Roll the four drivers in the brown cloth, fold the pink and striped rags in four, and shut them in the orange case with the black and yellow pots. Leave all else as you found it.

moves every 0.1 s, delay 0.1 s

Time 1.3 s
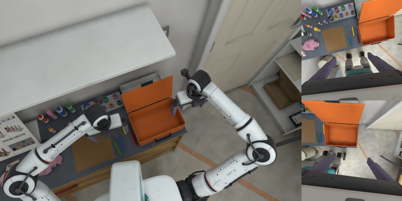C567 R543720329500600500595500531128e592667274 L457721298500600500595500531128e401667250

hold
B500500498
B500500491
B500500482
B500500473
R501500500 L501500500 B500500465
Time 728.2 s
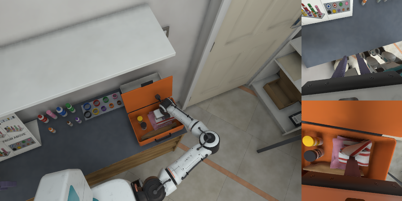C567 R520813351499600508592497540000e565721291 L325772245517598506594483531039e321720168

R491496509503500501500
R493498506502500501500
hold
R500500500
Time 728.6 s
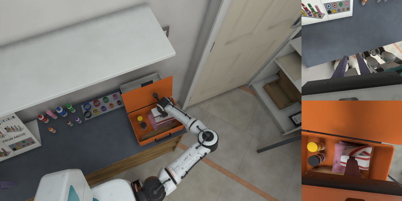C567 R517812354499599512592497539000e564720292 L325772245517598506594483531039e321720168

hold
hold
hold
R496499504502501500500
R493497508504501500500
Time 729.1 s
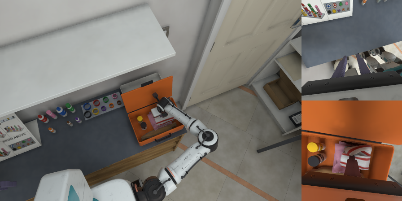C567 R516812355499599512592496539000e564720292 L325772245517598506594483531039e321720168

R491497509504500501500
R491497509504500501500
R491498509504500501500
R491498509504500501500
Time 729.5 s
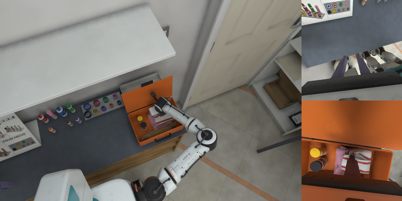C567 R512810358498598518592495538000e563720294 L325772245517598506594483531039e321720168

R493498507503500501500
R495499505502500501500
hold
hold
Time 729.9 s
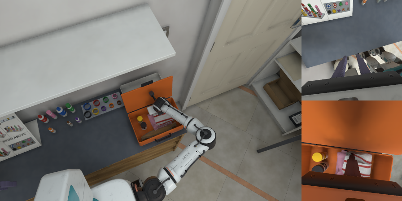C567 R510810361496597522592495538000e562720295 L325772245517598506594483531039e321720168

R500500500
hold
R500499500
R500493500501500501500
R500487500
R501480499
R501476498500499501500
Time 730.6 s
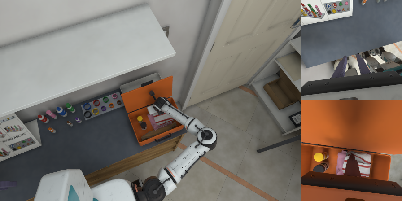C567 R510807361495597523592495538000e563720294 L325772245517598506594483531039e321720168

R500475497501499502500
R500475496501500503500
R501475493501500503500
R502475490502500502500
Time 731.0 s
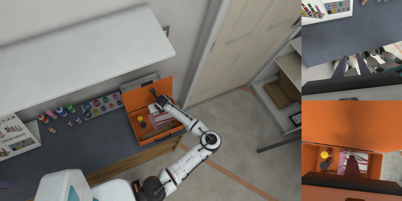C567 R510796360492597524592498539000e566719290 L325772245517598506594483531039e321720168

R501476489502499502500
R500476490501499502500
R500475492502500502500
R500475494503500502500
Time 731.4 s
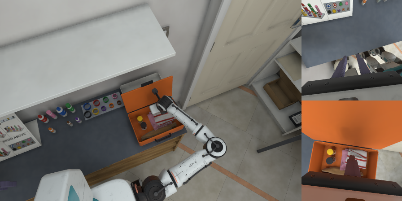C567 R510785355489596527592500540000e570720284 L325772245517598506594483531039e321720168

R500474495503500501500
R500475495503500501500
R499481496502500501500
R500487498502500501500
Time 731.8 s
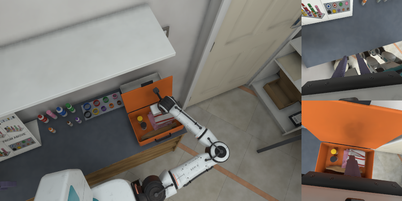C567 R511774353487594532592500540000e573721280 L325772245517598506594483531039e321720168

R500493499
hold
hold
hold
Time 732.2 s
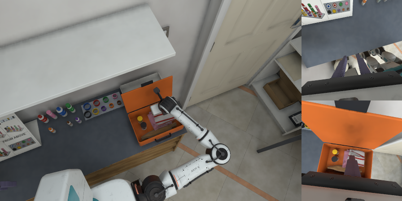C567 R510770352486593533592500540000e573721278 L325772245517598506594483531039e321720168

hold
R502508500498500499500
R504517500496500499500
R505525500495500498500
R507529499494500497500
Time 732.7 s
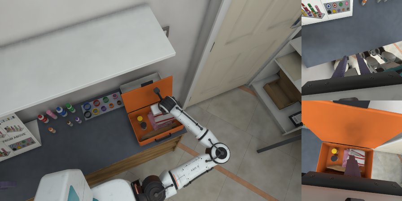C567 R511774352487594530592500540000e573721279 L325772245517598506594483531039e321720168

R507531499493500497500
R506531499493500498500
R506530499494500498500
R505529499494500497500e493497510
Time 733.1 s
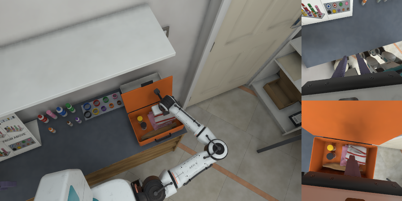C567 R514787352491597521592500540000e571721282 L325772245517598506594483531039e321720168

R504528500495500497500e493496512
R504529500495500498500e493497511 Le500499500
R504529499495500498500
R503526500495500498500
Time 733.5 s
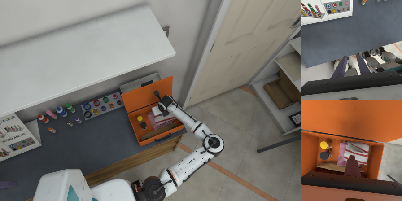C567 R516800352494599512592500540000e568720287 L325772245517598505594483530039e321719168

R503523499495500498500
R502519499496500498500
R501516499
R501514500499500499500
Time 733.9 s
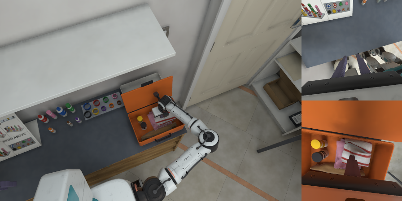C567 R517810352498600505592500540000e564720292 L325772245517598506594483531039e321720168

R501511500
R500509500499500500500
R500506500
R500503500
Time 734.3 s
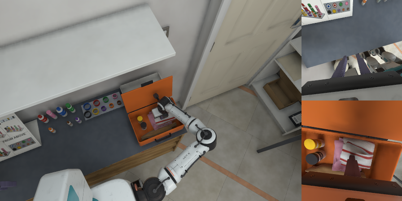C567 R518816351498600504592500540000e562721294 L325772245517598506594483531039e321720168

hold
hold
R502500499
R503500498
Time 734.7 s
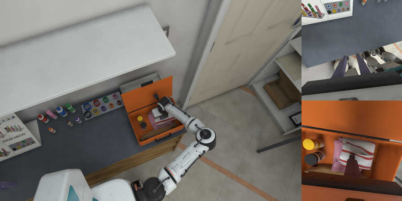C567 R518816351498600503592500540000e562721294 L325772245517598506594483531039e321720168

R505500496
R506500495
R506501495
R505500495
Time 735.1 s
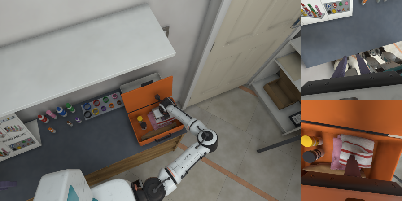C567 R520816350498600504592500540000e564721293 L325772245517598506594483531039e321720168

R505500496
R504500498
hold
hold
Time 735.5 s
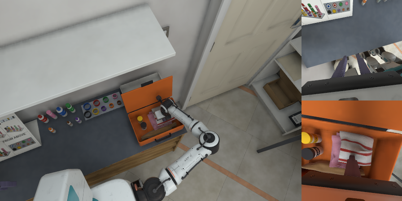C567 R522816348498600504592500540000e566722291 L325772245517598506594483531039e321720168

hold
R500497500
R500492500
R500486500
R500483499501500500500
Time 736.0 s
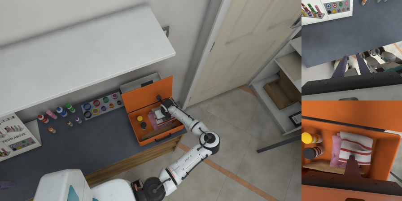C567 R522814348498600504592500540000e566721290 L325772245517598506594483531039e321720168

R500480500502501501500
R500477501502502502510
R500475500503505502507
R498472500505507503509
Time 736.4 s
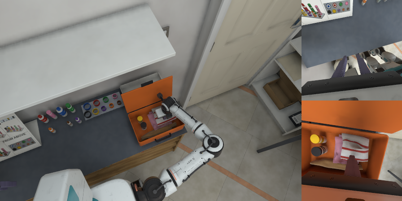C567 R522805348496600507593501538000e568721287 L325772245517598506594483531039e321720168

R499470499506508504500
R499467499506509505500
R499465499506509504500
R499464498505508504504e506505486
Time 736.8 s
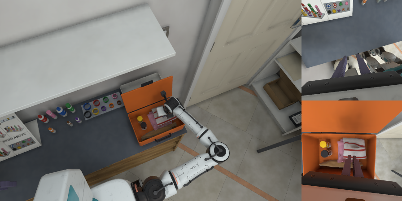C567 R521791348492598516597504526008e573721279 L325772245517598506594483531039e321720168

R499470498504506503500e504506489
R499479498503504502500e502504493
R499489500501502501500e501501497
Re500500500
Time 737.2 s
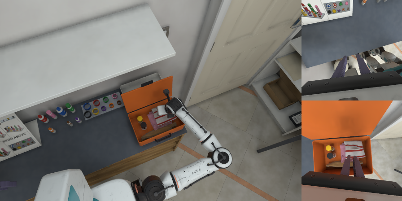C567 R521779347489597523598506518012e575723274 L325772245517598506594483531039e321721168

hold
hold
R500495500500503503503
R499489500499506506507
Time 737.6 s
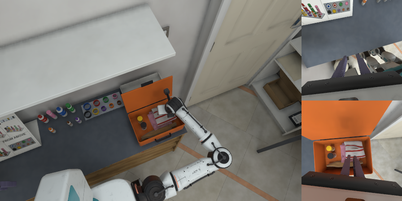C567 R521779347489597523598507517012e575723274 L325772245517598506594483531039e321720168

R499483500499508509500
R499480501498510510512
R498479502498511511500
R498479503498512512504
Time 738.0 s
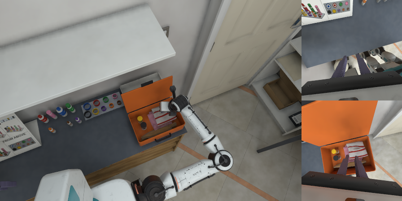C567 R520771348479595523598521504024e576724272 L325772245517598506594483531039e321720168

R498479503498512512500
R497480503498511511505
R497481504499511511500e501505497 Le500499500
R497481504499512512505e501505496
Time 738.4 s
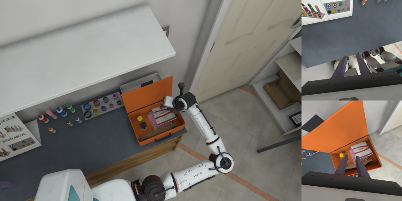C567 R519762349467591524592537486033e577725271 L325772245517598506594483531039e321720168

R497481505498512512500e500504498
R497482505498511511504
R496483506498511511500
R495483507499511512503
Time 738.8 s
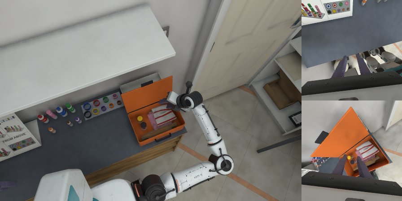C567 R518754351456585529580552470042e577727269 L325772245517598506594483531039e321720168

R493483509499511512500
R491483511498512512504
R488484514498512511500
R485485516499511511504
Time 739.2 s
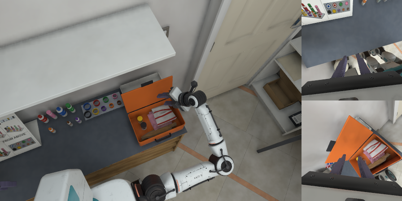C567 R514747355447577535563564455049e577727269 L325772245517598506594483531039e321720168

R483485518499511512500
R482486519498512512503
R480486521498512512500
R480487521499511511500
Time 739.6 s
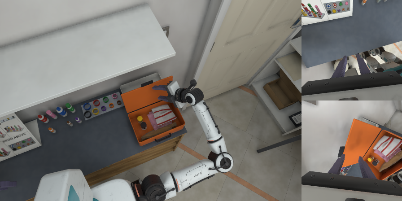C567 R507740363441569542542571444056e576725272 L325772245517598506594483531039e321720168

R484490517499508509500
R489493512500506506500
R494496506500503503500
R498499502500501501503
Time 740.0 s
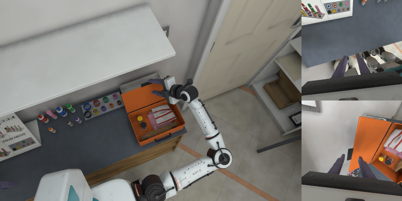C567 R500737370439562548527574439056e575722275 L325772245517598506594483531039e321720168

R500500500
hold
hold
hold
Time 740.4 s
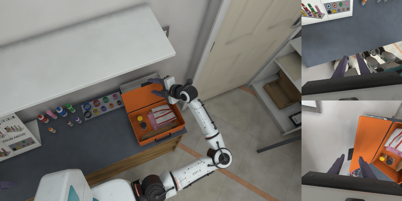C567 R500736370438562548526574438059e575722275 L325772245517598506594483531039e321720168

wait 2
R498502501
R497505503
R495508504
R493510505
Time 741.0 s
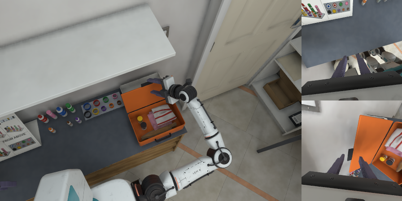C567 R499738370438562548526574438059e575722276 L325772245517598506594483531039e321720168

R492511505
R492510505
R492510505
R493510505
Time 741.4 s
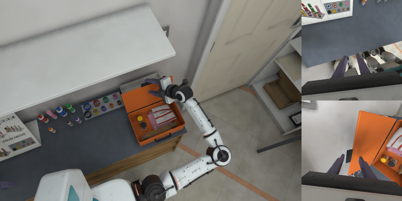C567 R496742373438562548526574438059e574721277 L325772245517598506594483531039e321720168

R495508504
R497506503
R498503501
hold
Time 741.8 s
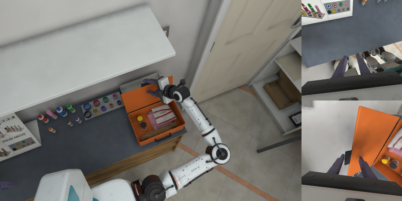C567 R494746374438562548526574438059e573721279 L325772245517598506594483531039e321720168

hold
hold
R501498497500500500492
R503497493
R505496489
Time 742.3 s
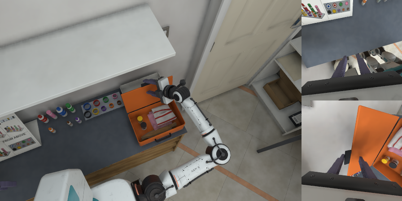C567 R494745373438562548527574438059e573721278 L325772245517598506594483531039e321720168

R506498486499499501493
R506498485
R507500484499499500493
R507500484499499500500
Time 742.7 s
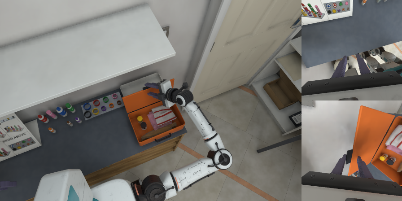C567 R496742368437561548526575439039e575723274 L325772245517598506594482531039e321720168

R507502484499499500494
R507502485499499500500e503512488
R507503484498498500497e503512489
R506503484
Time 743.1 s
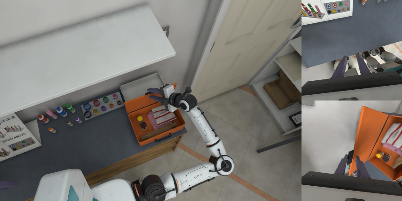C567 R499742361436561547526575439030e577727269 L325772245517598506594482531039e321720168

R506503485498499500500
R504502488
R503501492
hold
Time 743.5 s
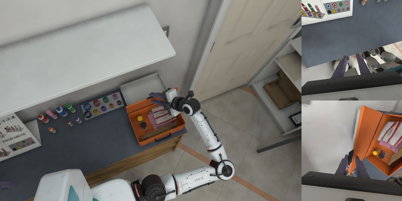C567 R501743355435562545527574438030e578730264 L325772245517598506594483531039e321720168

hold
R500500500
hold
R501500499499500500497
R503501494499499501500
R505503487
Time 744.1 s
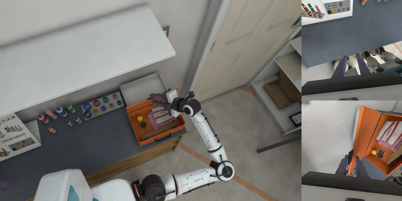C567 R502743354435562544527573437030e579731263 L325772245517598506594483531039e321720168

R508506481499499500500
R510508476498499500500
R510510475498499500500
R509512476498499500496
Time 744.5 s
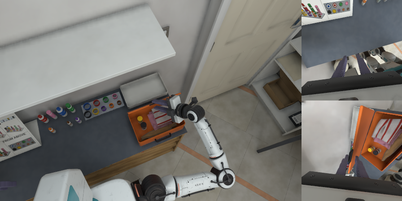C567 R506746345434562542527572436027e580735256 L325772245517598506594482531039e321720168

R509514476497499500500e499514479
R509516477497498500500e498514480
R509518478497498500500e498511479
R508519479496499500500e498508479
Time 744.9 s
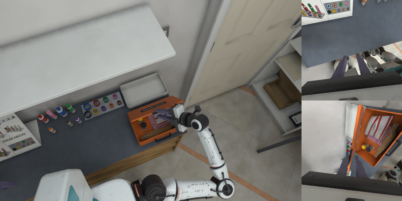C567 R510752335433563539528570435023e580741247 L325772245517598506594482531039e321720168

R508520481496499499500e497509481
R507522482496499499500
R507523483497500499500
R506524484497500498503
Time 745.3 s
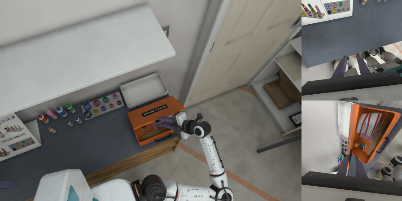C567 R513761327433566535529566431023e578744238 L325772245517598506594483530039e321720168

R505526487497500498500
R504527489497500499506e496506486
R503528491497500499500e496506488
R502529494498500499504e496504489
